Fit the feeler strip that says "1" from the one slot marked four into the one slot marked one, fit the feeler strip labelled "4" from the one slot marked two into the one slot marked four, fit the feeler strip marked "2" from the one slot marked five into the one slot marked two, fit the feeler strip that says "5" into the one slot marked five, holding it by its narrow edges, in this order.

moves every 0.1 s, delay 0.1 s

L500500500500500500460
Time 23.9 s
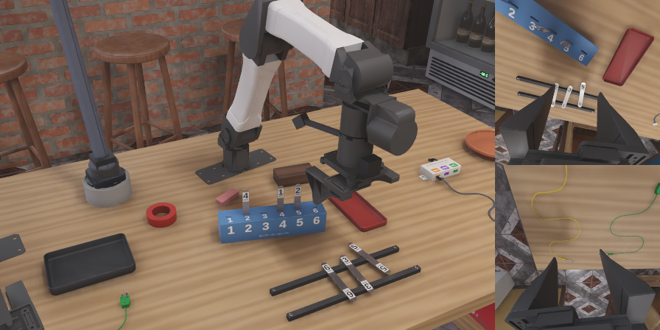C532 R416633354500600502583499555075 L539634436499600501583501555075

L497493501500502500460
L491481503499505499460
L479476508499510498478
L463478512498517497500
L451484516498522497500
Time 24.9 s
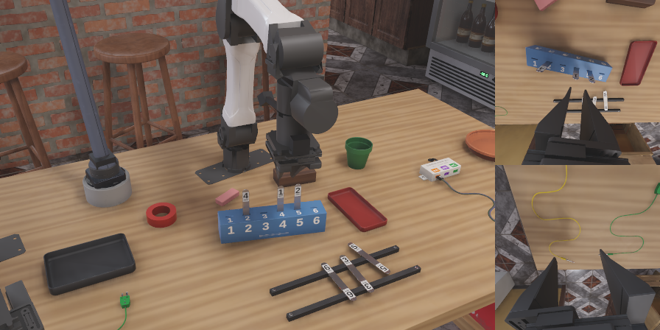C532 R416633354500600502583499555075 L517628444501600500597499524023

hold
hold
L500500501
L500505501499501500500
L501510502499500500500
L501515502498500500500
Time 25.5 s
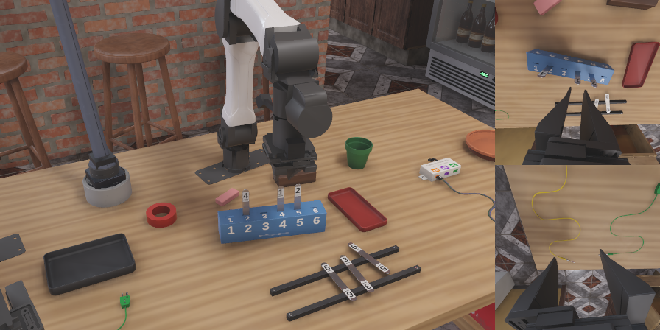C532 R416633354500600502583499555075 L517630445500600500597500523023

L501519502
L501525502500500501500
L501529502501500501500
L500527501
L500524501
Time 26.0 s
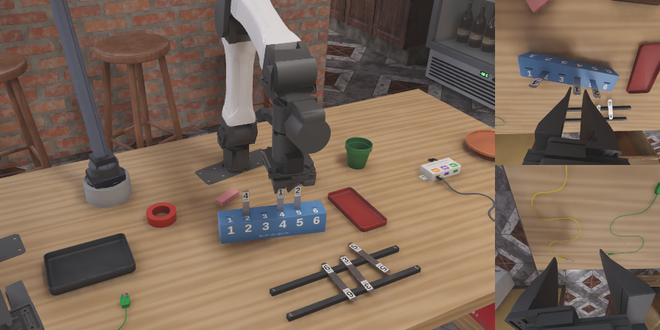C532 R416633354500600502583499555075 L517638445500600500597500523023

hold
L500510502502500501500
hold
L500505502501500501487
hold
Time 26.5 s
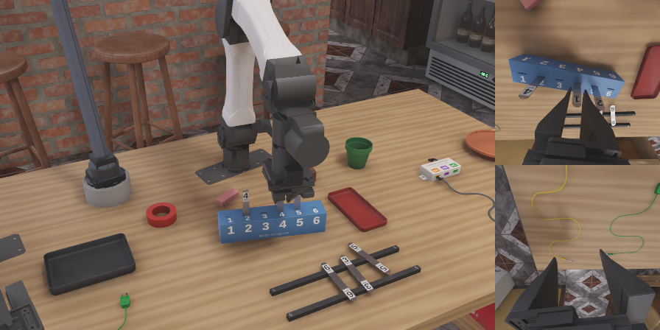C532 R416633354500600502583499555075 L517643445500600500597500523018

hold
hold
L500504501501500501496
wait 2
L501492500500500500500
L502480499499500500500
L501467499499500499500
L498459498
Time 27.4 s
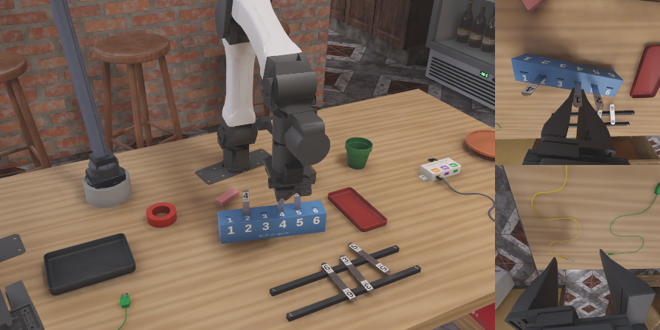C532 R416633354500600502583499555075 L517638445500600501597500523012

L486460501
L473466503498500498500
L457479504
L449490502
L448498491498500499500
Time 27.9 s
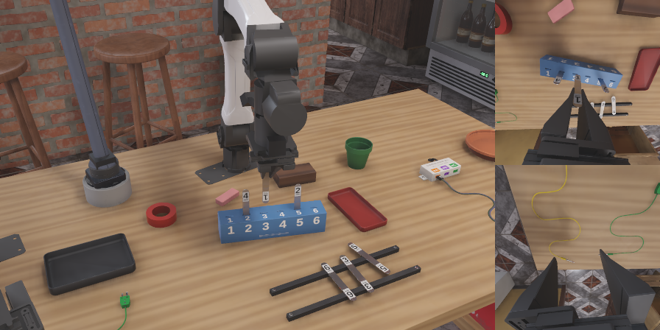C532 R416633354500600502583499555075 L505627445501600499597499523012

L454503483498500499500
L468510485
L482514490501500499500
L492512495
hold
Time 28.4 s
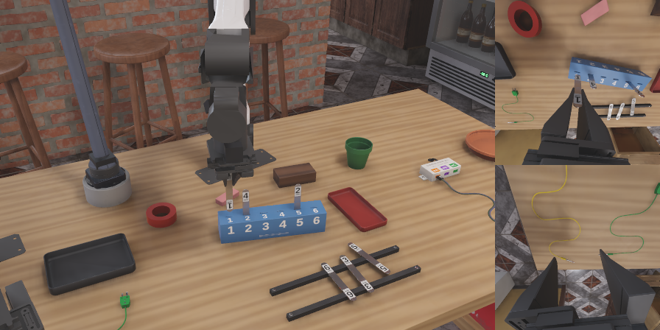C532 R416633354500600502583499555075 L492630440501600498597499523012

hold
L500505501
hold
L500507500503500499500
L500509500504500500500
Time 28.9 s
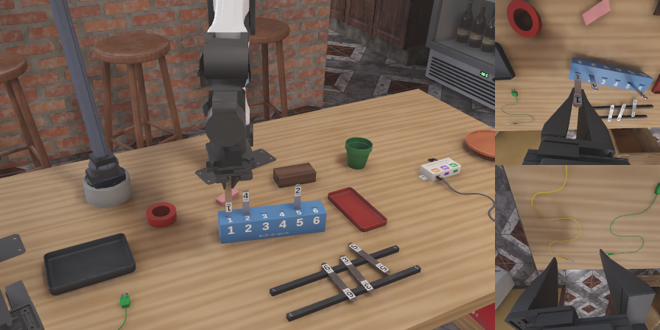C532 R416633354500600502583499555075 L492631441501600498597499522012

L500511500505500500500
L500511500505500500500
L500509500
L499507500503500500500
hold
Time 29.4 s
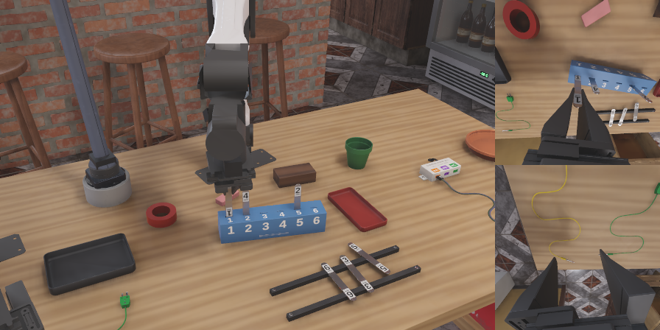C532 R416633354500600502583499555075 L492634440501600503597498522012

hold
L500506501499498501500
L500511502496496501500
L500519503497497501500
L500522503499498501500
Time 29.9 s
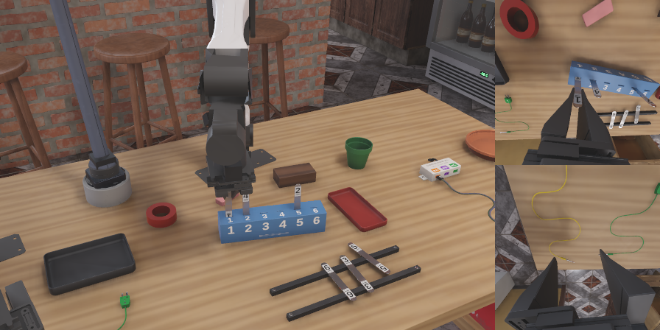C532 R416633354500600502583499555075 L492638441501600501597499524012

L500522502
L501520502
L501515502
hold
hold
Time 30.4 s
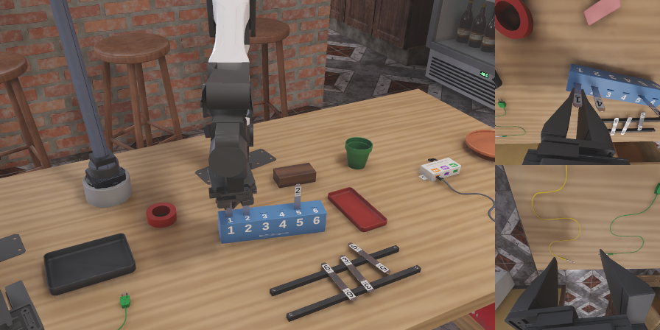C532 R416633354500600502583499555075 L492643441501600501597499525012

L500510502501499501510
hold
hold
hold
hold
hold
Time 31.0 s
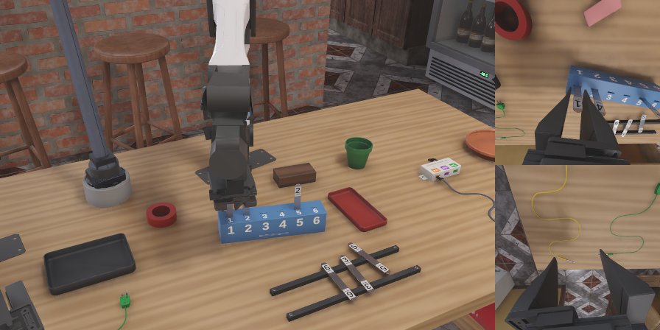C532 R416633354500600502583499555075 L492644441500600501597500525022

hold
L502490500500500500500
L503475501499500499500
L503461500
L505456498
L515462499497501499500
L526473501497501499500
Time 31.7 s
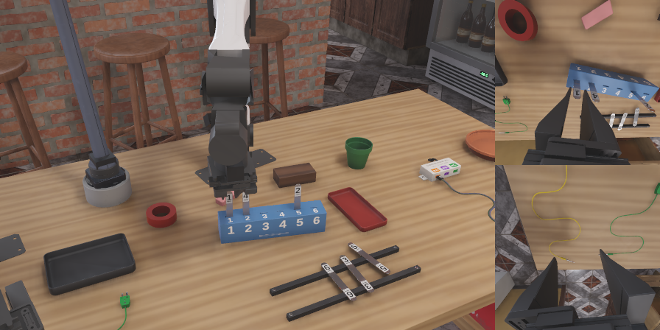C532 R416633354500600502583499555075 L493634442501600501597499525022

L527490503
L520502502
L511505502
L505504502
L503501502
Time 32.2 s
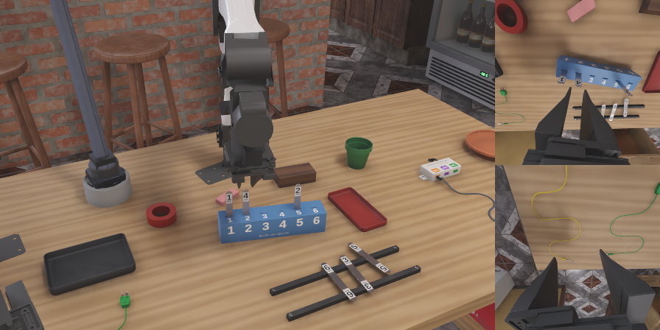C532 R416633354500600502583499555075 L500631442501600500597499524022

hold
L502501502
L502507502499501500500
L501514501500501501500
L501522501
L501527500501500501500
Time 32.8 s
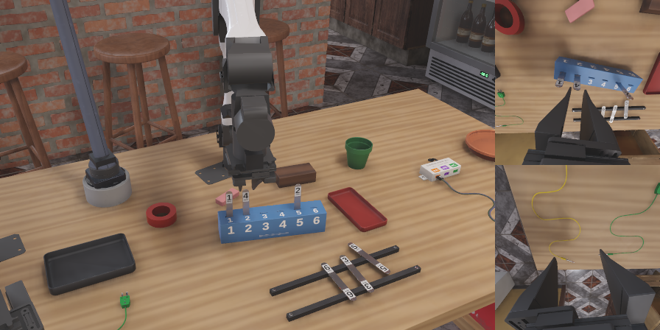C532 R416633354500600502583499555075 L500634442501600500597499523022

L501527501
L501523501
L500516501
L500510501
hold
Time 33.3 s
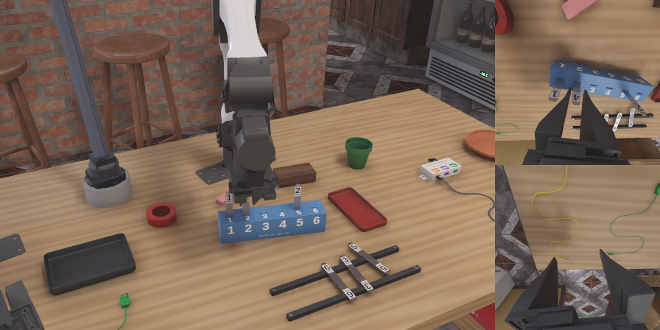C532 R416633354500600502583499555075 L500642442501600500597499523022

L500504501501500501487
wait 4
L501504501502500501496
hold
hold
L499492500500500499500
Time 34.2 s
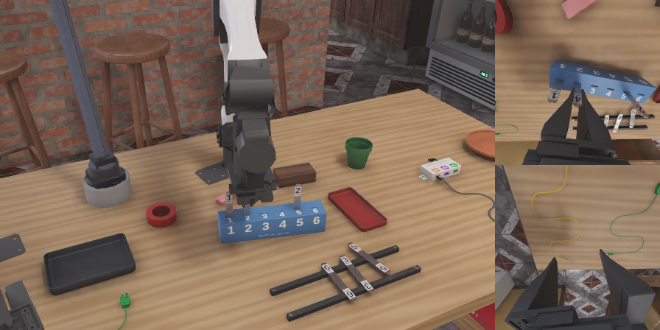C532 R416633354500600502583499555075 L500642442500600500597500523012

L499480499499500499500
L502467499
L506460500
L515461502498501499500
L527467505497501499500
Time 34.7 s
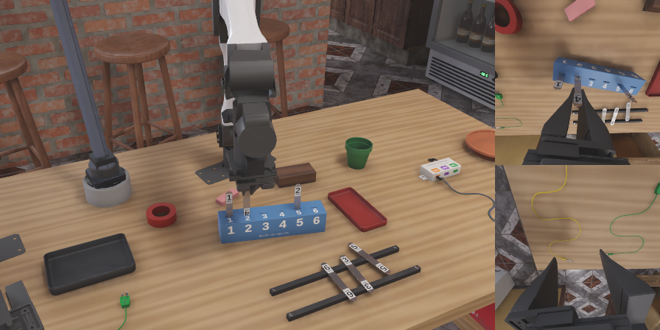C532 R416633354500600502583499555075 L502632442500600500597500523012

L540480507496500499500
L545492509
L536502507
L522507504497500500500
L509508503498500500500
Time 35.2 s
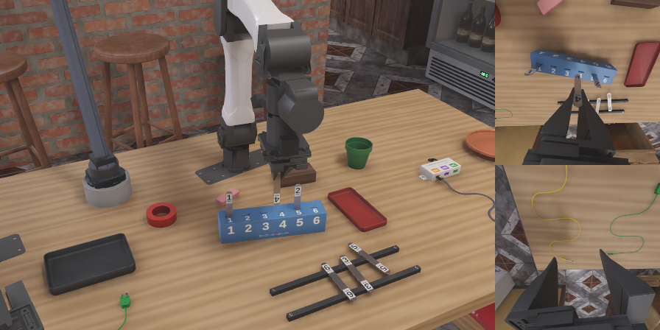C532 R416633354500600502583499555075 L516629445501600497597499523012

L503505503
hold
hold
L501505501502500501500
L501510500504500501500
L501513500506500502500
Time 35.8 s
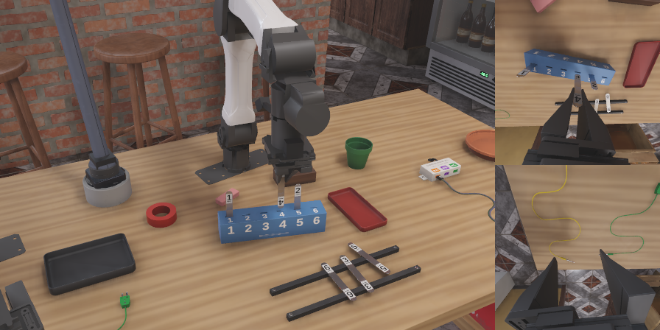C532 R416633354500600502583499555075 L517631445501600498597499523012

L501514501506500502500
hold
L501506501
hold
hold
L500507501500499500500
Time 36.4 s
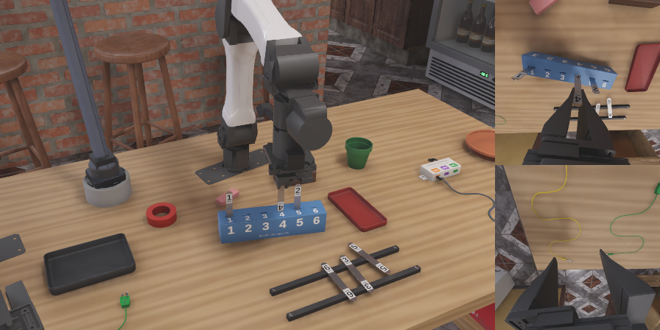C532 R416633354500600502583499555075 L517634445500600502597500523012

L500512501498499500500
L500519502
L500523502500499500500
L500523502
L500521502
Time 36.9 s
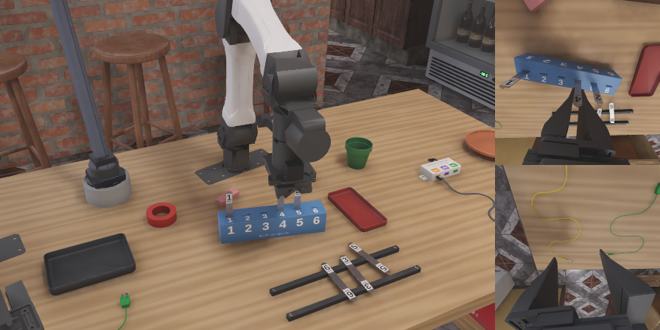C532 R416633354500600502583499555075 L517641445500600501597500524012

L500516502
hold
hold
L500510502501499501510
hold
hold
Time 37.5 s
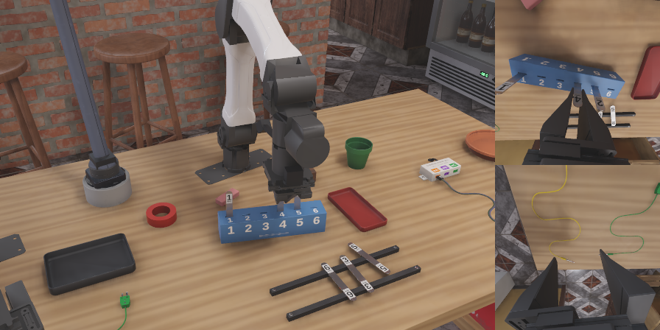C532 R416633354500600502583499555075 L517643445500600500597500524022

hold
hold
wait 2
L502491501500499500500
L503476501500499499500
L503463501499499499500
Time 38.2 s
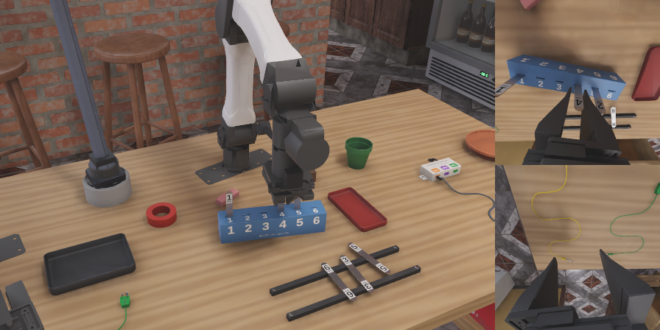C532 R416633354500600502583499555075 L517643446500600501597500524022

L505458499
L516466501498500499500
L527478503500501499500
L528493504
L520506503
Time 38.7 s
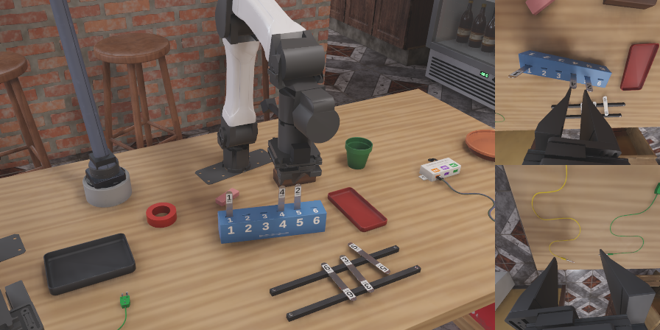C532 R416633354500600502583499555075 L522630446501600501597499524022

L511509501
hold
hold
hold
L500511502502499501500
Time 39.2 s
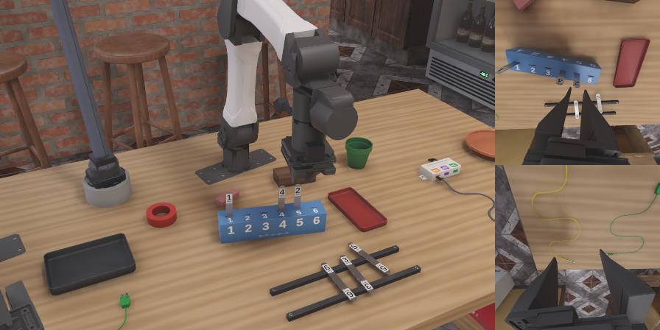C532 R416633354500600502583499555075 L525632446501600500597499523022

L499518501501499502500
L499525501501498502500
L499528501
L499527501
L499523501
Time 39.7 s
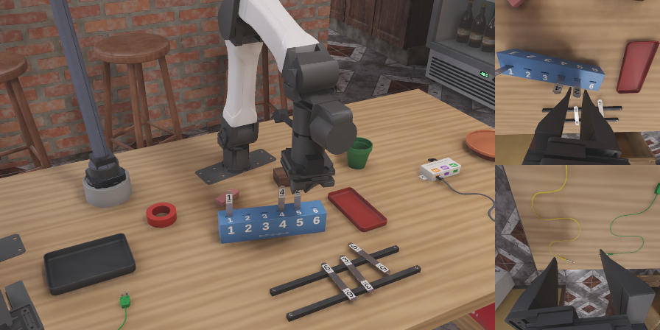C532 R416633354500600502583499555075 L525640446500600501597500524022

L500515501
hold
hold
L499505501501499501487
hold
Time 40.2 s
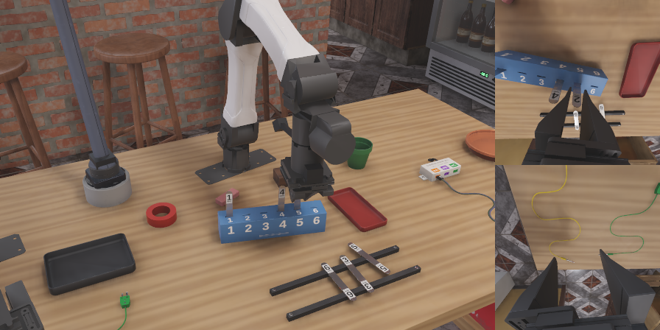C532 R416633354500600502583499555075 L525643446500600500597500524012

hold
hold
L499505502501499501496
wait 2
L500493501500500501500
L501480501499500501500
L501467500499500500500
L498459501499500498500
L487461507500500498500
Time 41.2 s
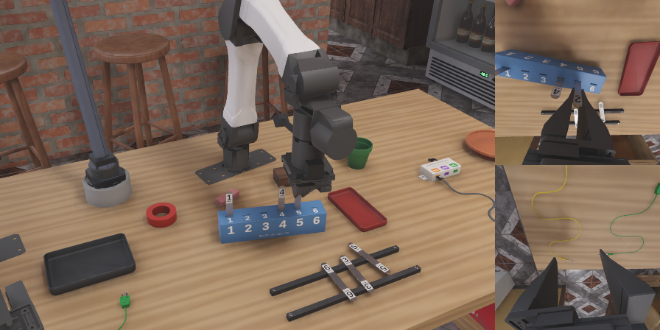C532 R416633354500600502583499555075 L525637446499600501597501524012

L474468513
L459480508499500499500
L451489496497500499500
L448497486498500499500
L452502481499500499500
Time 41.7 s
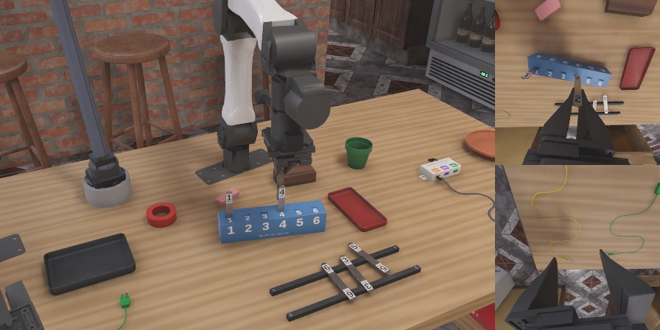C532 R416633354500600502583499555075 L512628447501600498597500524012

L465509486
L480514492
L491513497500500499500
L497510500
hold
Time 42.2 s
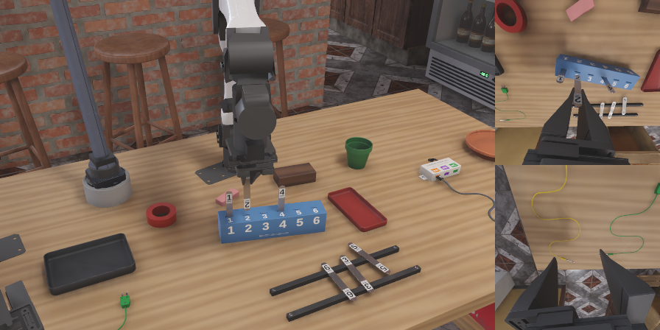C532 R416633354500600502583499555075 L500631443501600497597500524012

hold
L500507501503500500500
L501510501505500500500
L501512501506500500500
L500512501506500500500
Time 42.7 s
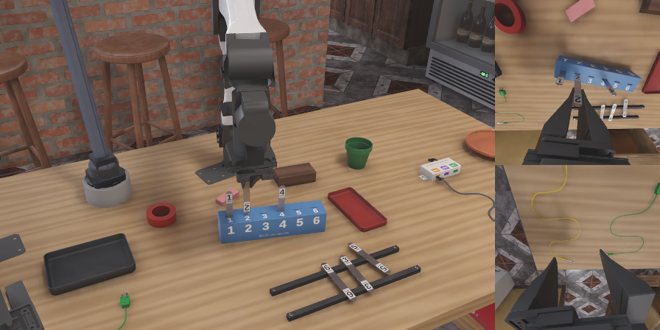C532 R416633354500600502583499555075 L500633442501600500597499524012

L500509501
hold
hold
hold
L501509501501498501500
L501515501501497501500
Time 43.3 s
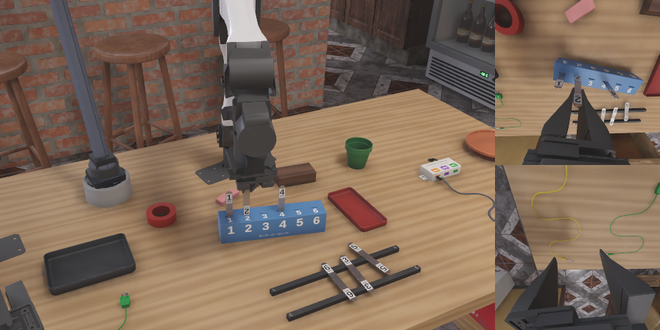C532 R416633354500600502583499555075 L500634442500600502597499524012

L501521502
L501524502501498501500
L501525502
L501523502
L501517502
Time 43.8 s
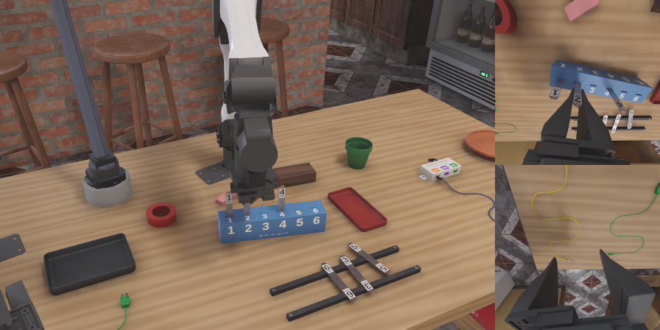C532 R416633354500600502583499555075 L500643442499600502597500526013

hold
hold
L501510502501499500510
hold
hold
hold
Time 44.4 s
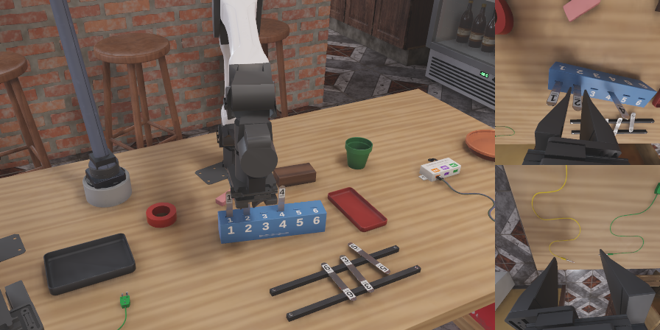C532 R416633354500600502583499555075 L500644443499600502597500526022

L501505499501499500500
hold
L501504500
hold
hold
L503489500500500500500
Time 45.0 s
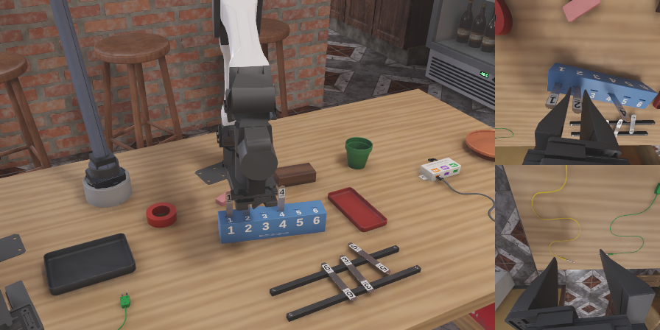C532 R416633354500600502583499555075 L500644443499600503597500526022

L504475501499500499500
L504461500
L506457497
L515467487498497499500
L526481477498494499500
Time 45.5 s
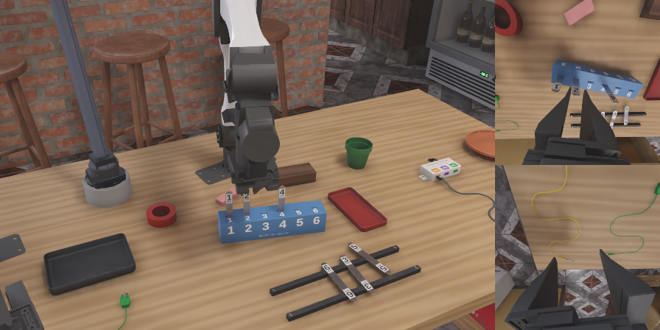C532 R416633354500600502583499555075 L502633442500600503596499526022

L532496472498492499500
L533507472498492499500
L532511475498493498500
L532511474497493498500
L534511476496493498500
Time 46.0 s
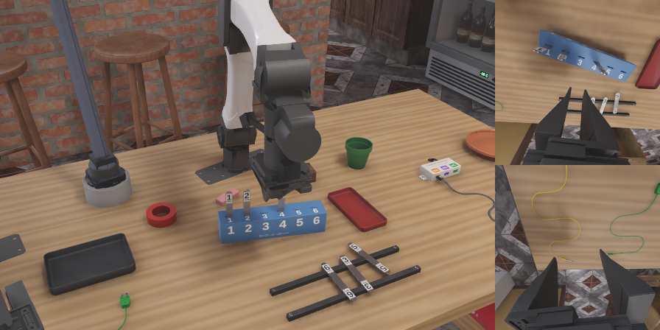C532 R416633354500600502583499555075 L514634432501600500593499537022

L535511478496494498500
L535512481497494498500
L535513481497494498500
L535514483497493498500
L536515485497493498500
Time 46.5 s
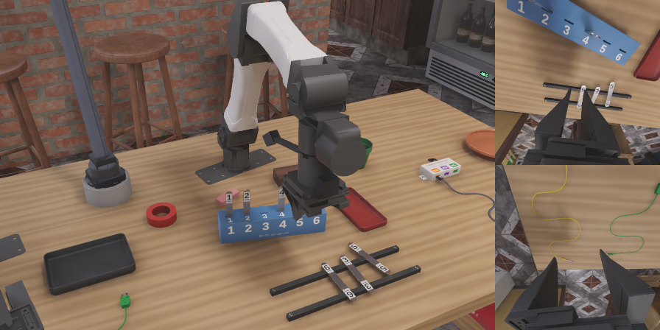C532 R416633354500600502583499555075 L527638424503600495589500546022

L536515486498494498500
L538516486498494498503
L547520486497492498500
L557525487497490497500
L562528490496489497500
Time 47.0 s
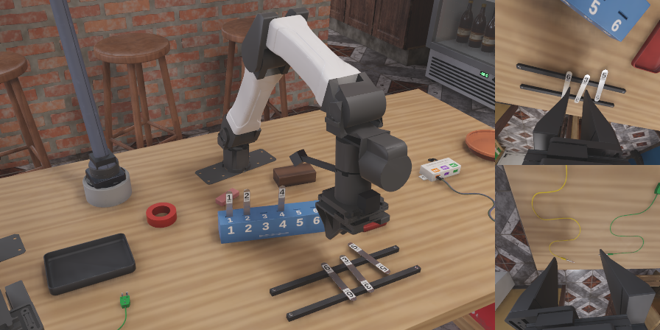C532 R416633354500600502583499555075 L544645419506600492583499556025

L558528493497490497500
L542528498
L524527500500496499500
L512520501
hold
